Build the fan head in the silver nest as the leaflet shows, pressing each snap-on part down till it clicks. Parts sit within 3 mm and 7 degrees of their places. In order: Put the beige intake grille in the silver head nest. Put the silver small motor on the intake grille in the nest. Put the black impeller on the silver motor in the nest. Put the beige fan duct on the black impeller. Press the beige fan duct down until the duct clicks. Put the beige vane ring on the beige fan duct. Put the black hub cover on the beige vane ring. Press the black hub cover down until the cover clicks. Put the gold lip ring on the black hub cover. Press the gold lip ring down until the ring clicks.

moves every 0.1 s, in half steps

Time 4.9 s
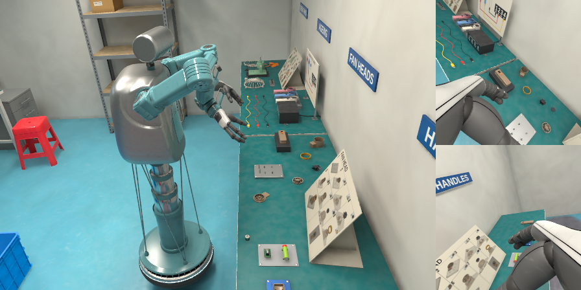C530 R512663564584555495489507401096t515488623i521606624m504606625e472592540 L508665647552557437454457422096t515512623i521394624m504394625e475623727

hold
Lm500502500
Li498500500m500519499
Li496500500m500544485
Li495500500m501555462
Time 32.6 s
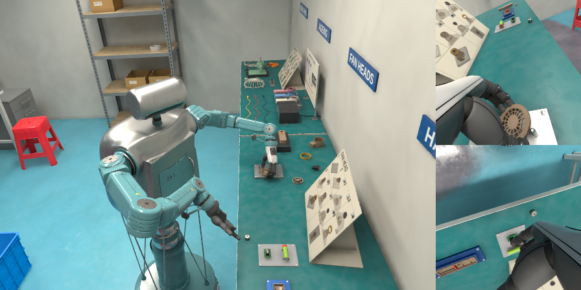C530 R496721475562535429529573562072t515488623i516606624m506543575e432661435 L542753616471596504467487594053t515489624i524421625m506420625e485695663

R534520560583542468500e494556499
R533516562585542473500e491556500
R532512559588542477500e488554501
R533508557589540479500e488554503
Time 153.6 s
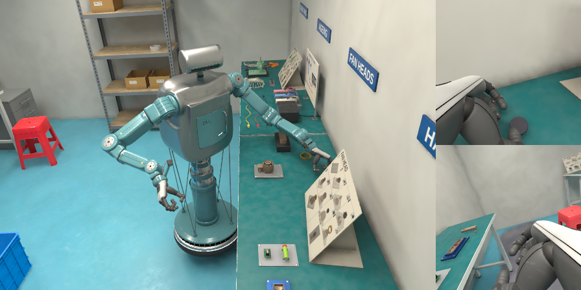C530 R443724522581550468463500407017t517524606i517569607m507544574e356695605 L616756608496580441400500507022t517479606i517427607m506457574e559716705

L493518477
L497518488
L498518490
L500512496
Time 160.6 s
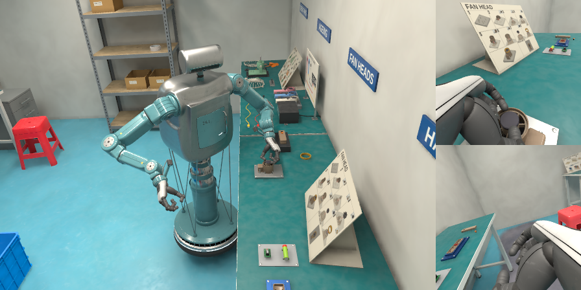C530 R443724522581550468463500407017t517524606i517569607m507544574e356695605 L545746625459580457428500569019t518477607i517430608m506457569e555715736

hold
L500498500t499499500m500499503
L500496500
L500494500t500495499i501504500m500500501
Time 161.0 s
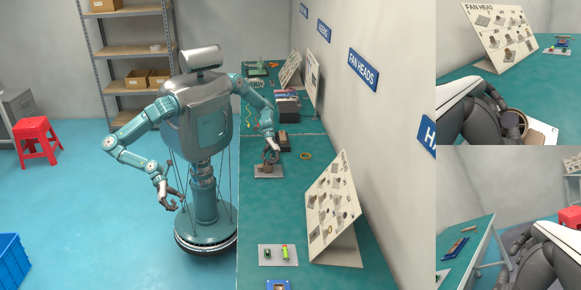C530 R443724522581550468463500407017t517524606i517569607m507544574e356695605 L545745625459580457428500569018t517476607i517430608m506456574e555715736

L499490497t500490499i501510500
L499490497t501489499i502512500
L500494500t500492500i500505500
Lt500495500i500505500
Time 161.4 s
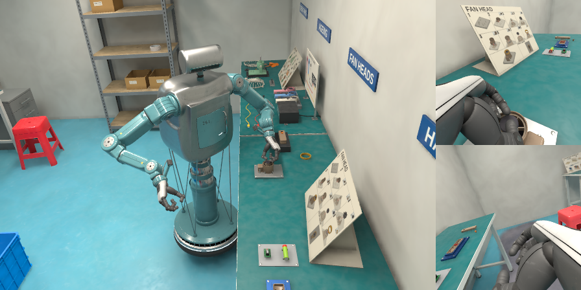C530 R443724522581550468463500407017t517524606i517569607m507544574e356695605 L545744625459580457428500569002t517466606i518440608m506457574e555715736

L500502500t500506500i500502499
Lt500506500i500501500
L500502500t501500500i500501500
L500502500t500497500
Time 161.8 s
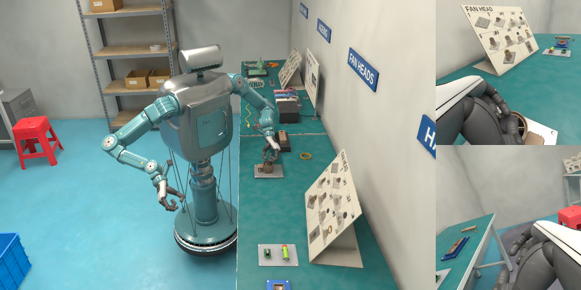C530 R443724522581550468463500407017t517524606i517569607m507544574e356695605 L545744625459580457428500569005t518469606i518442608m506457574e555715736

Lt500496500
L500504500t500501500
L500510500t500499499i500503499m500500499
L499514502t500498500i500501500m500500501
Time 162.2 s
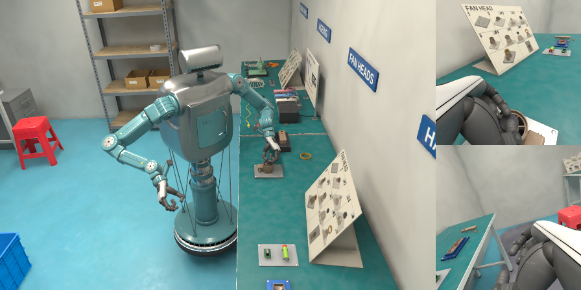C530 R443724522581550468463500407017t517524606i517569607m507544574e356695605 L545745625459580457428500569002t518466606i518443608m506457574e555716736

L501514503t500499499i500502499m500499500
L502520501t500497499i501503499m500500498
L502524501t500496498i501504498m500500497
L501526503t499496499m500500497
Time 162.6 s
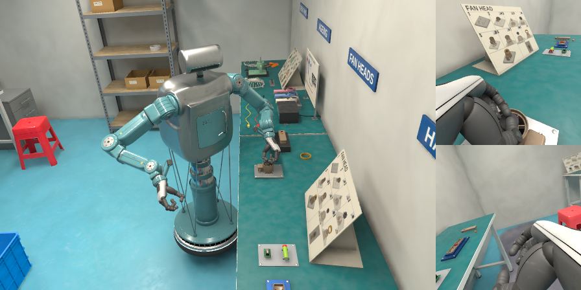C530 R442724522581550468463500407017t517524606i517569607m507544574e356695605 L545746625459580456428501569000t520464604i520446606m506457572e554716736

Lm500500497
L498516504t498499501
L498506504t498502502i499497502m500500501
L497496501t497505503i498493503m500500502
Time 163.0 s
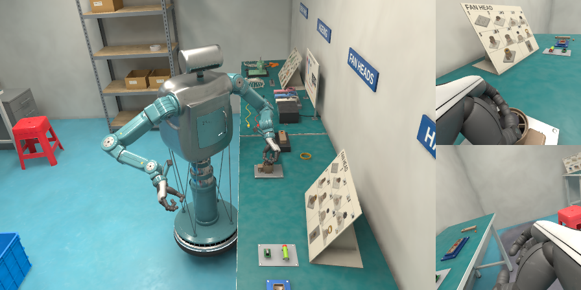C530 R442724522581550468463500407017t517524606i517569607m507544574e356695605 L545746625459580456428501569000t520461603i520447604m506456569e554716736

L497490501t497506503i498492503m500499503
L498488499t498506503i498492503m500500502
Li499496501m500500502
Li500499500
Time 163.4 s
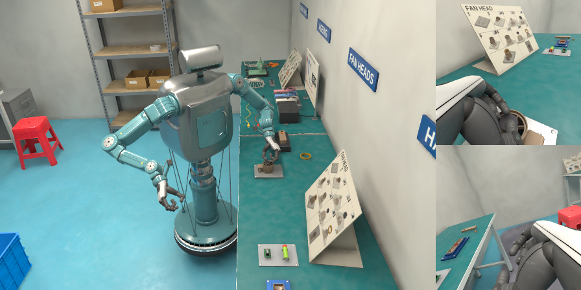C530 R443724522581550468463500407017t517524606i517569607m507544574e356695605 L545745625459581457428500569004t517467606i518439608m506456573e555716736

Lm500500502
Lm500500501
L500494500t500505500i499496500
L500484500t500510501i499490500
L504472500t500504499i499496500
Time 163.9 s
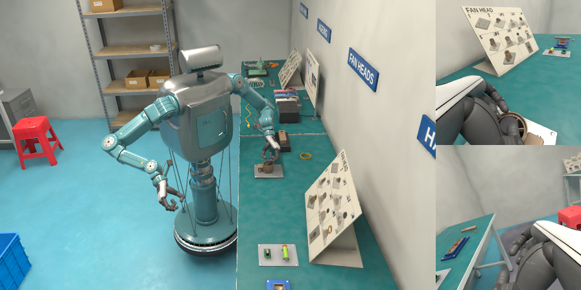C530 R443724522581550468463500407017t517524606i517569607m507544574e356695605 L545742625459580457428500569015t517474607i517432608m507456574e555715735

L517464497t499506500i499494500
L535460501499500502500t498509501i499491500
L558458513499498502500t498513506i498486506
L579462525497498503500t498515512i499484514
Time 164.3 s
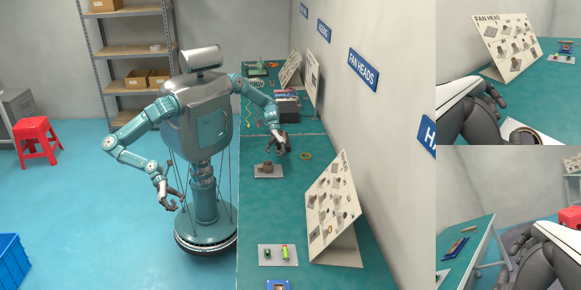C530 R443724522581550468463500407017t517524606i517569607m507544574e356695605 L552735626459580456428500569028t516482609i516423609m507456574e560710736

L594468526497498503500t499514515i499486516
L601472525497496503500t501511511
L604476524497496503500t501504505i500497504
L604480528t502501501
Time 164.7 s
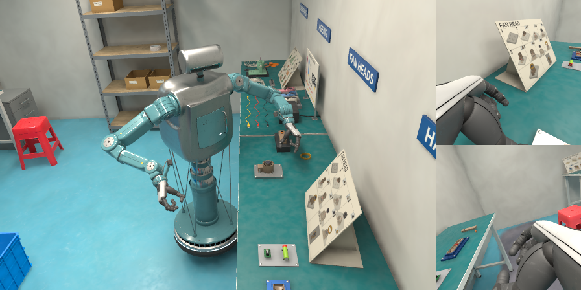C530 R442724522581550468463500407017t517524606i517569607m507544574e356695605 L575728632458578453426500567049t516497624i515409625m507456574e566697743

L604484532497498503500t501501500
L601490538496496505500t501502500
L599496543496494505500t499501500
L596504551494494504500
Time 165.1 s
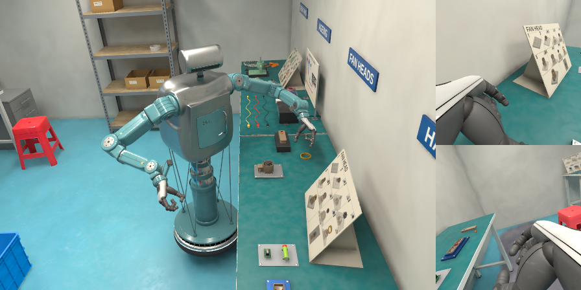C530 R443724522581550468463500407017t517524606i517569607m507544574e356695605 L597726640457575450424500565050t516498624i515408625m507456574e569690746

L592514558493492506500
L585522564493492506500
L571536570493492506500
L549550575492492507500
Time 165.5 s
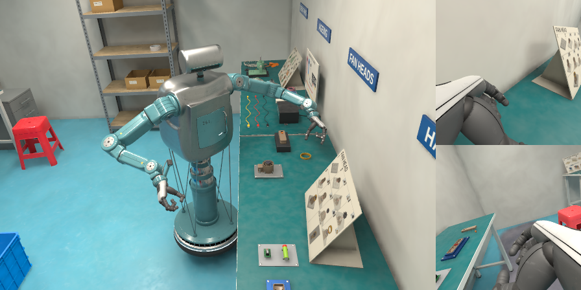C530 R443724522581550468464500407017t517524606i517569607m507544574e356695605 L614732654457570443420500561050t516498624i515408625m507456574e567691748

L521566578490492507500
L499574574491494505500
L481572566494494504500
L472562551497496503500
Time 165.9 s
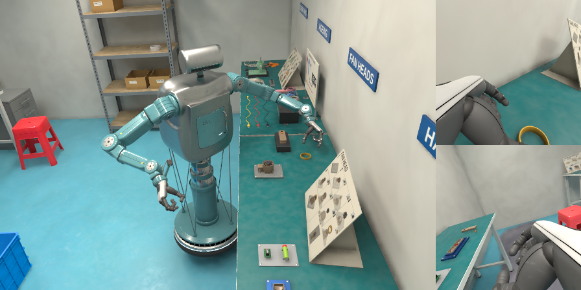C530 R443724522581550468464500407017t517524606i517569607m507544574e356695605 L613746669457565437418500557050t516498624i515408625m507456574e559697754

L473546534498498504500
L482528520499498502500e483508512
L491514509e495500506
L497504501500500500500
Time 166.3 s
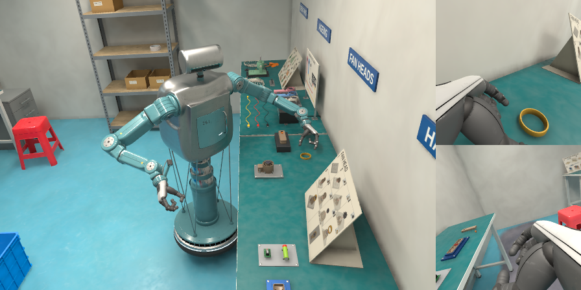C530 R443724522581550468464500407017t517524606i517569607m507544574e356695605 L609751673457564436417500556050t516498624i515408625m507456574e555700757

hold
L500500500
hold
Lt499503500i500497500
Lt499508501i500492500
Lt500512500i501488499
Lt500511498i500490498
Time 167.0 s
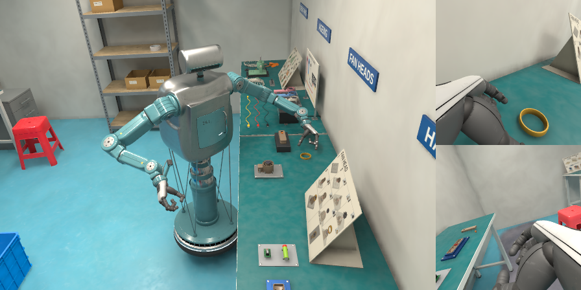C530 R443724522581550468463500407017t517524606i517569607m507544574e356695605 L609751673457564436417500556063t515506625i515400625m507456574e555700757

hold
Li500498499
hold
hold
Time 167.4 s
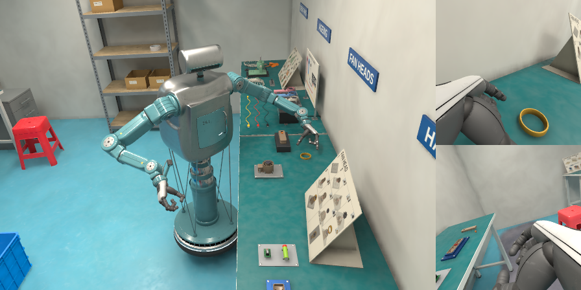C530 R443724522581550468463500407017t517524606i517569607m507544574e356695605 L609751673457564436417500556071t515512623i515395624m507456574e555700757

hold
L495502487t500489502i500511502
L490506473
L487508461i500509501
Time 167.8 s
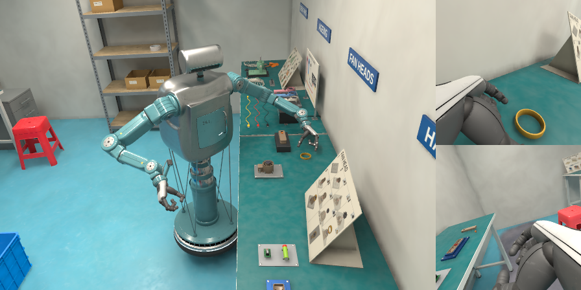C530 R443724522581550468463500407017t517524606i517569607m507544574e356695605 L608752669457564436417500556058t515503624i515405625m507456574e555701756

L486510454t500494500i500505500
L484512458
L487514466t500499500
L491514476t500495501i500506501m500500499
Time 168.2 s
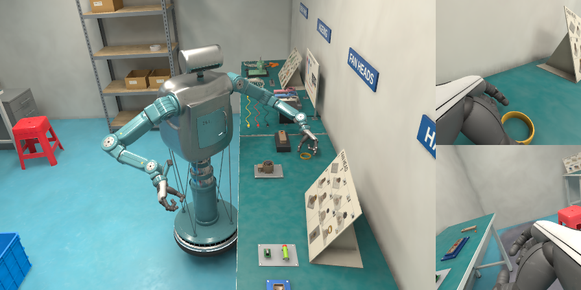C530 R443724522581550468463500407017t517524606i517569607m507544574e356695605 L605755661457564436417500556052t515499624i515408625m507456574e556703752

L494514484t500499500i500501500m499500500
L494516493
L497516497m500500501
L499510497
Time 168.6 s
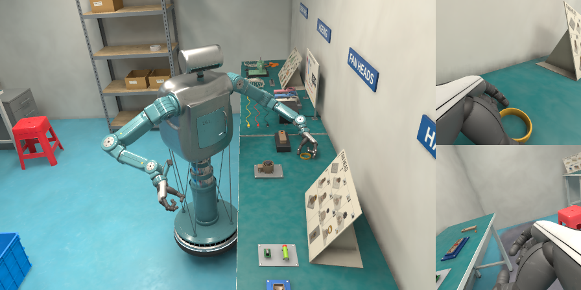C530 R443724522581550468463500407017t517524606i517569607m507544574e356695605 L604758659457564436417500556050t515498624i515409625m506456574e556706750

L499504497i500499500
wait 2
Lt500497500i500503500
Lt500495500i500505500
Lt500495500i500505500
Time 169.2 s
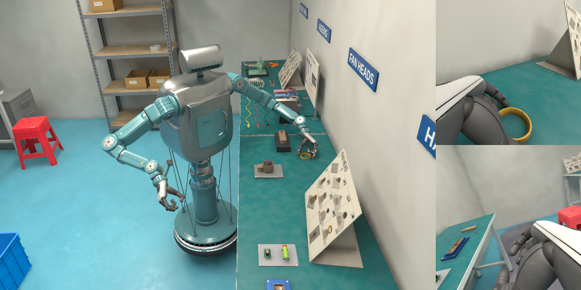C530 R443724522581550468463500407017t517524606i517569607m507544574e356695605 L604758659457564436417500556045t515495624i515412625m506456575e556706750

Lt500495500i500505500
Lt500496500i500505500
Lt500496500i500505500
Lt500496500i500505500
Lt500496500i500505500
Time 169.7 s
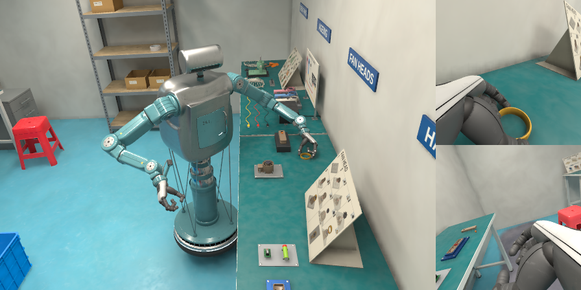C530 R443724522581550468463500407017t517524606i517569607m507544574e356695605 L604758659457564436417500556038t515490624i515418625m506456575e556706750

Lt500497500m500500499
Lt501489499i501511499m500500497
Lt501482498i501518498
Lt501480498i501519497m500500497
Lt501479497i502521496m500500497
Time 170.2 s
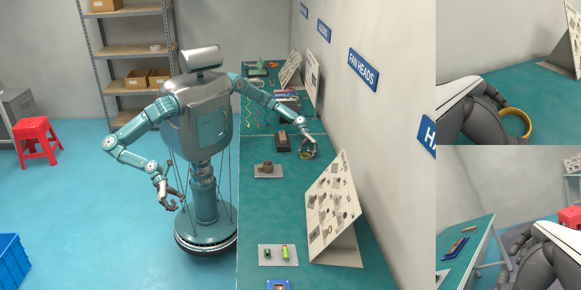C530 R443724522581550468463500407017t517524606i517569607m507544574e356695605 L604758659457564436417500556035t515488624i515420625m506456571e556706750

Lm500500497
Lm500500497
Li502520497m500500497
hold
L500498500m500500497
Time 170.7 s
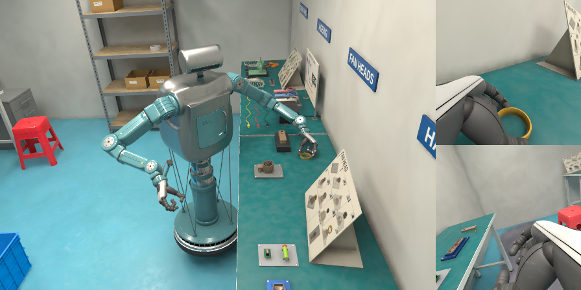C530 R443724522581550468463500407017t517524606i517569607m507544574e356695605 L604758659457564436417500556035t515488624i515420625m506456567e556706750

L500488500
L501474498m500500497
L506456492500502500500
L507444481500504500500
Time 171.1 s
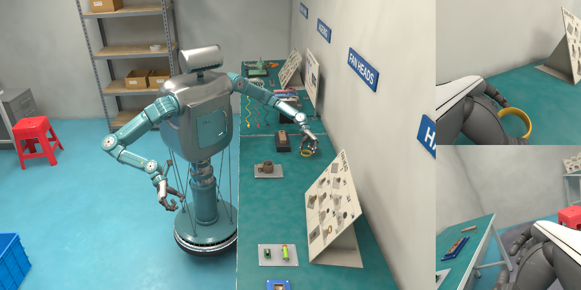C530 R443724522581550468463500407017t517524606i517569607m507544574e356695605 L605751658457564437417500556035t515488624i515420625m506456564e557703751

L500440458500508500500m500499499e533466491
L482444439500510500500
L456454433500512500500
L428466441500512500500
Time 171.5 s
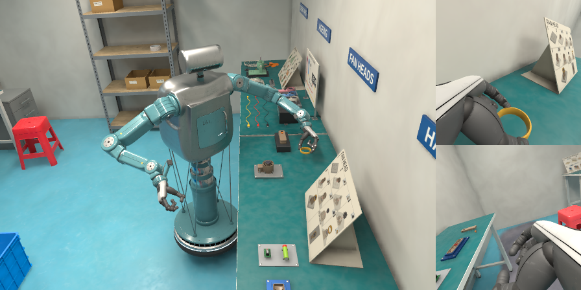C530 R443724522581550468463500407017t517524606i517569607m507544574e356695605 L601742647453564440421500562035t515488624i515420625m506455563e563697749

L411476450500510500500
L405484458500508500500
L400490463499508502500
L399494467499508502500
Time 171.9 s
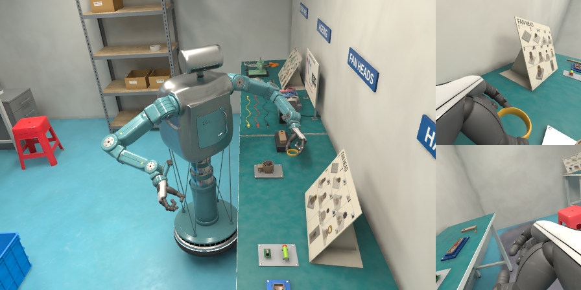C530 R443724522581550468463500407017t517524606i517569607m507544574e356695605 L581738638449564443426500567036t515488624i515420625m506455563e565694749

L402496473500506500500
L413498478500504500500
L435498483
L457502489499502502500
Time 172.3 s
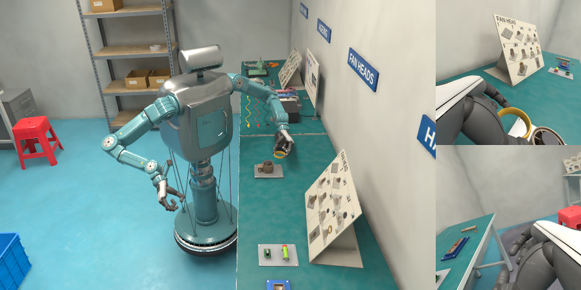C530 R442724522581550468463500407017t517524606i517569607m507544574e356695605 L562737633447564445428500569036t515488624i515420625m506455563e562699748

L479502497
L494500499500502500500
hold
hold
